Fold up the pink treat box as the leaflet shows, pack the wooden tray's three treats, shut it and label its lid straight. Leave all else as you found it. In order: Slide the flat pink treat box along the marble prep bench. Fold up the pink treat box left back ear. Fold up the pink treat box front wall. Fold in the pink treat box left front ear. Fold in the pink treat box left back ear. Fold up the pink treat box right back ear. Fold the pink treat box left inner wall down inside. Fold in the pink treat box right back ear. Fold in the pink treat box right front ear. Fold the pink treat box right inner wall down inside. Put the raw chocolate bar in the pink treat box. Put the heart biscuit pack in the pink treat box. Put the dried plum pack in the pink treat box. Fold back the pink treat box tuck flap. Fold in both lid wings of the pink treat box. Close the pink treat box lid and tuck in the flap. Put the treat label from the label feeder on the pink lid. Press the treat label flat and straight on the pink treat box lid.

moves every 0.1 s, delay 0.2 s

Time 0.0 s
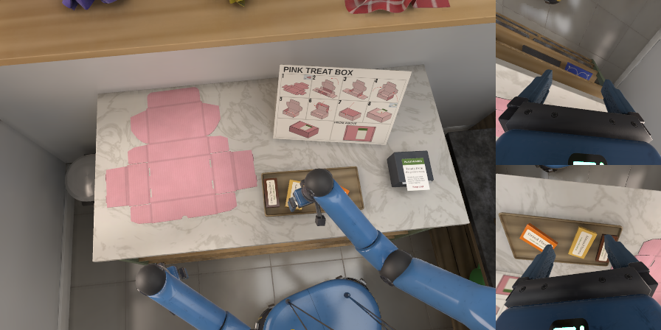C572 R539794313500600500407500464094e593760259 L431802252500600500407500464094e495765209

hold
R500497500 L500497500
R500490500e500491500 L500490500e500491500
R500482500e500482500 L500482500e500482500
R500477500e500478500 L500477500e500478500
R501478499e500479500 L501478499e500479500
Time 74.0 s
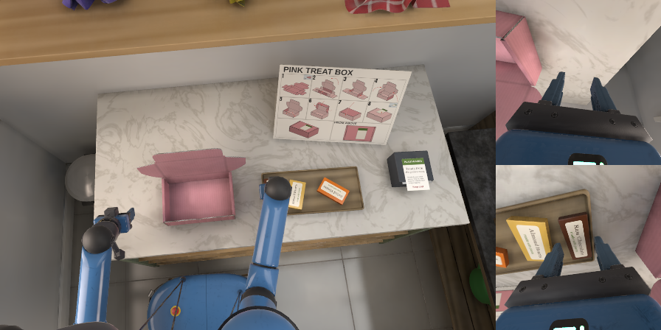C572 R513817326498598521400500493060e498760235 L391797305495588547400500490050e387759198

R500504500
R501504500
hold
R501504500500500499496
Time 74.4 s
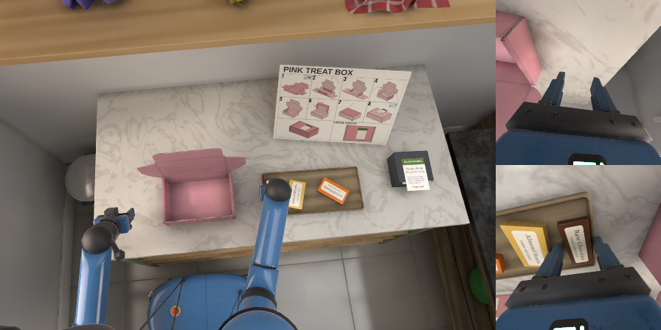C572 R512819326497598521400499493057e499760235 L391797304495588547400500490050e387759198

hold
R502504500500500499496
hold
R502504500499500498496
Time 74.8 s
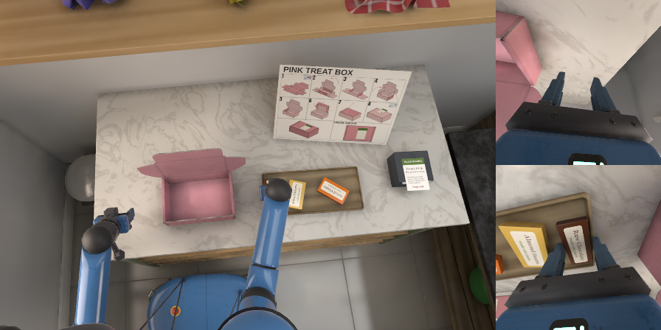C572 R512819326497598521400498493049e499760235 L391797304495588547400500490050e387759198

hold
R502504500500500499496
hold
hold
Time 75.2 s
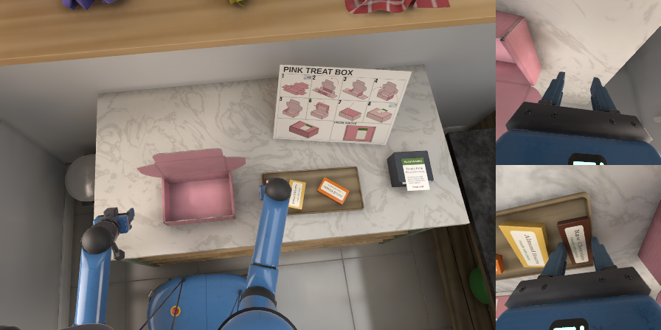C572 R512819326497598521400498493047e499760236 L391797304495588547400500490050e387759198

R502500500
R502494500
R500485500
R499475500
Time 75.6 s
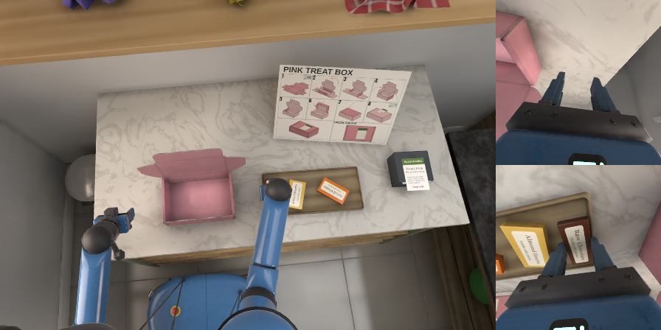C572 R513818326498598521400499493047e498760235 L391797305495588547400500490050e387759198

R500476499
R500488499
R500498500
R500500501
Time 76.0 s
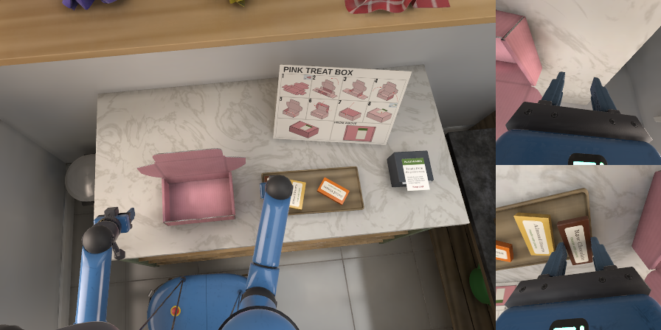C572 R513810326498598521400500493047e499760235 L391797304495588547400500490050e387759198

hold
hold
R475486498500498501500
R449474496500497503500
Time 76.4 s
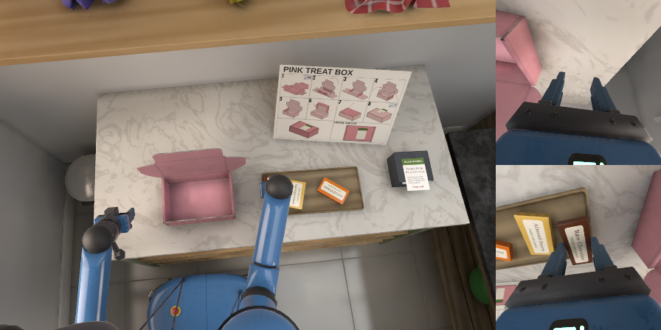C572 R513810326498598521400499493047e499760236 L391797305495588547400500490050e387759198

R438473495499497503500
R437478494499497503500
R437483494500498503500
R436488494500499502500
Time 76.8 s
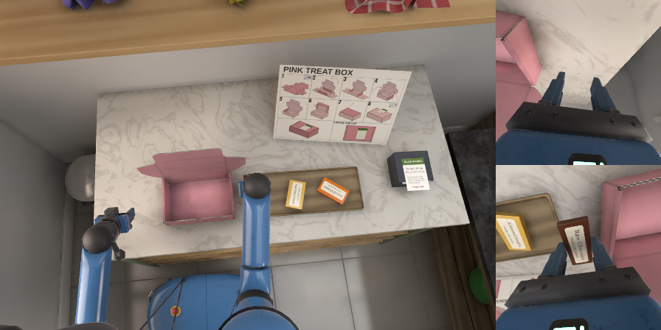C572 R488799324494598520401496489047e496760234 L391797304495588547400500490050e387759198

R436492495
R435497495500500499500
R436501495500501498500
R441506496500502497500
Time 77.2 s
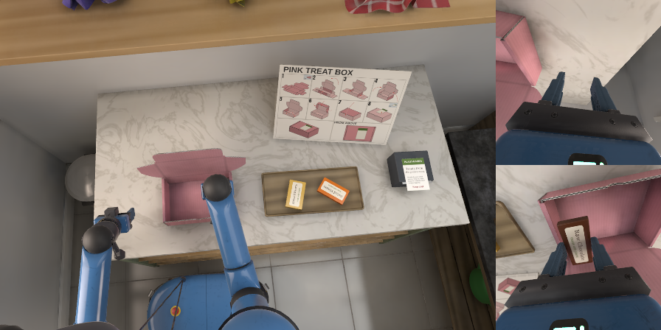C572 R460796321494598520401496488047e491760237 L391797305495588547400499490050e387759198

R458520498
R477534499501501499500
R492538499
R499535499
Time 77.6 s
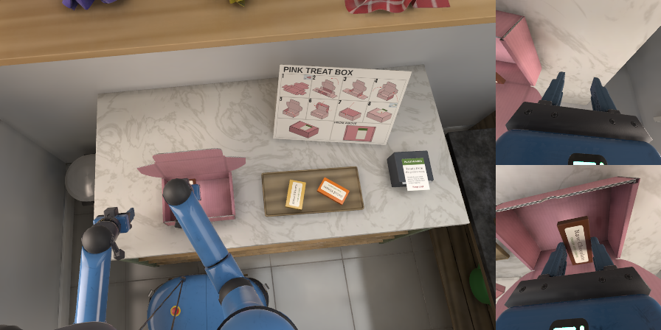C572 R441804320498598520400500490047e485759241 L391797305495588547400500490050e387759198

R501529500
R501523500
R500516500
R500510499500500500510
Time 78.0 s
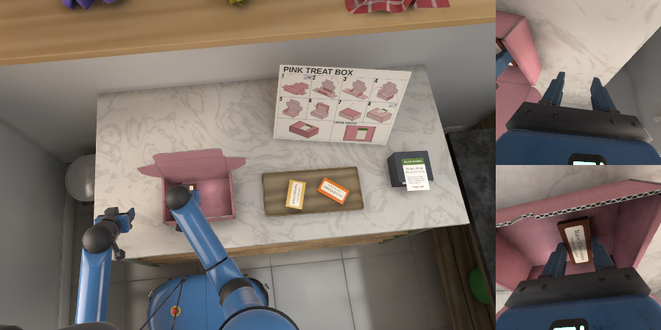C572 R441818320498598521400500491047e485759240 L391797305495588547400500490050e387759198

R500505499500500500506
hold
hold
hold
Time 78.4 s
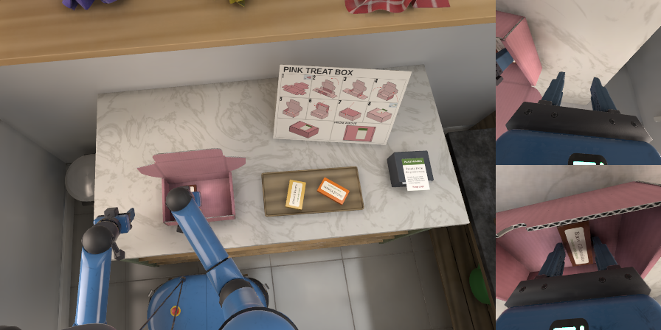C572 R441821319498598521400500491057e485759240 L391797304495588547400500490050e387759198

hold
hold
hold
hold
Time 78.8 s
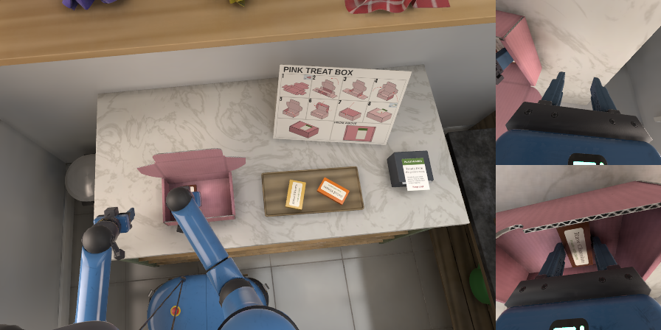C572 R441821320498598521400500491054e485759240 L391797305495588547400500490050e387759198

hold
R500485501
R501469500
R503457500
R508452500499500500503
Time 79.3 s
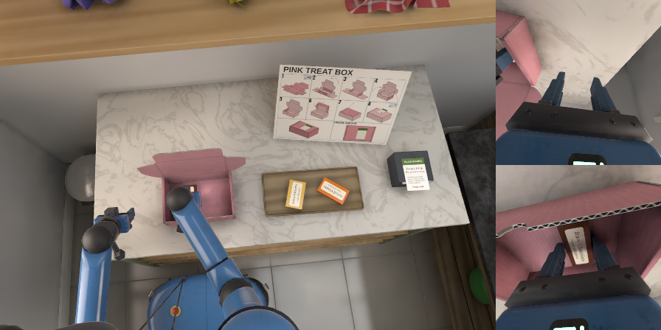C572 R441816320498598521400500491054e486759240 L391797305495588547400500490050e387759198

R524460502499502500500
R541474503500504500505
R553490503500505500500
R560500503500505500508
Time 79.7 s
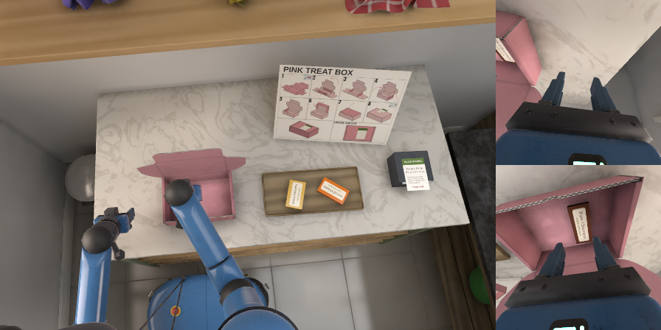C572 R448798320498598521400499492054e488759239 L391797304495588547400500490050e387759198

R563505503500506500500
R563506502500506500503
R562507502500506499500
R562507503500506499503
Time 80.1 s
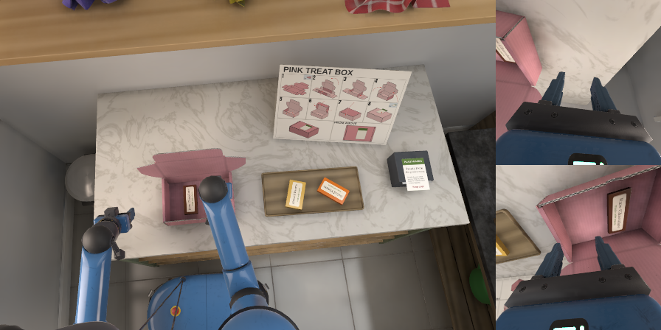C572 R475798322498598521400498501065e494761234 L391797305495588547400500490050e387759198

R562508503500506499500
R562509502500506499500
R563509502500506499500
R563510502500506499505
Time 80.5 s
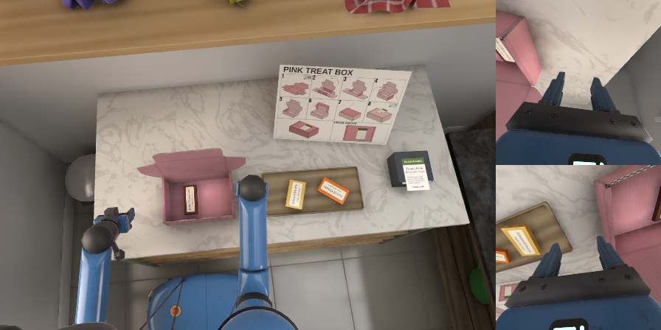C572 R502801323500598521400498509068e497761233 L391797305495588547400500490050e387759198

R561510502500506498500
R555509502500506498500
R534506501
hold
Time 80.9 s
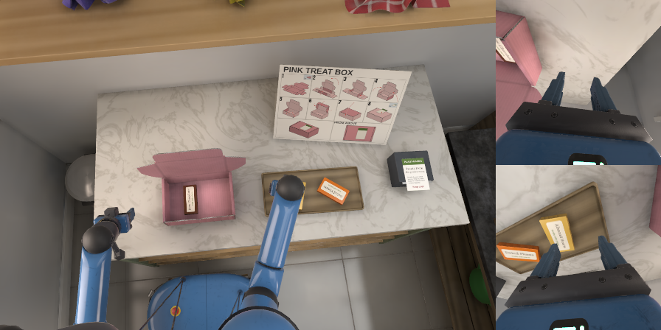C572 R528805324503598521402499518073e502760238 L391797305495588547400500490050e387759198

hold
R500499500
hold
hold
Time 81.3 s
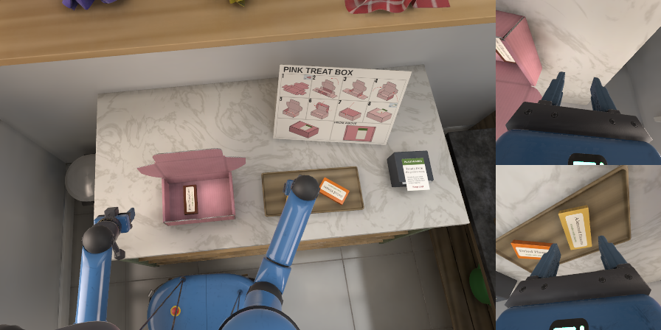C572 R534806324504598521402500520073e502760239 L391797305495588547400500490050e387759198

R500510500
R500519501
R500522501
R500521501
